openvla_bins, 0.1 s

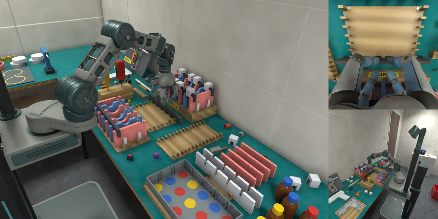R 1 -52 1264, -1 85 53, 20 -52 83, 37, tips 0 -28 157, 28 0 157, 0 28 158, -28 0 157. Base. Camera 699, 1 -85 -53

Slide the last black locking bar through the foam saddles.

128 133 131 128 128 128 58 128 128 128 128 128 128 128 128 128 128 128 128 128 128 128
